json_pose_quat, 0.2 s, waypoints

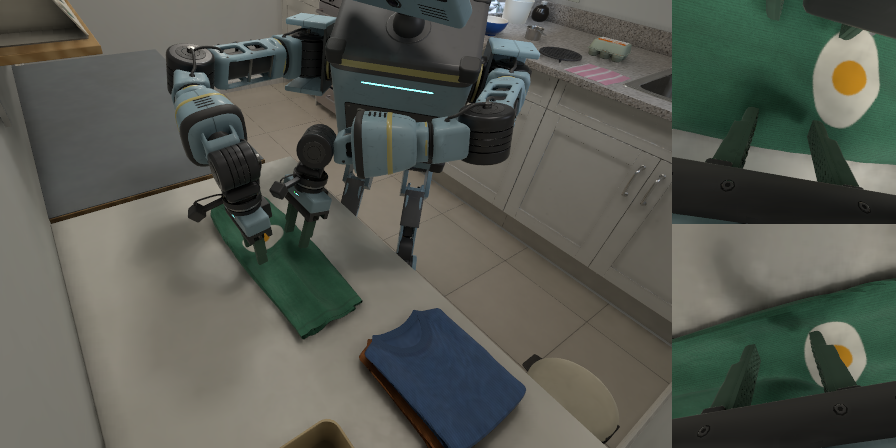R 571 -206 42, -8 8 -99, -66 -75 0, 50. L 499 -140 40, 17 -14 -98, -65 -76 0, 50. Base. Camera 1119 64 626, -75 -14 -65, -24 97 6
{"right": {"position": [0.571, -0.206, 0.042], "rotation": [0.022, -0.933, 0.354, 0.053], "gripper": 0.050}, "left": {"position": [0.499, -0.140, 0.040], "rotation": [0.037, 0.931, -0.347, 0.105], "gripper": 0.050}, "base": [0.000, 0.000, 0.000]}

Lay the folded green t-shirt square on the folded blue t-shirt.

{"right": {"position": [0.570, -0.205, 0.027]}, "left": {"position": [0.499, -0.140, 0.026]}}
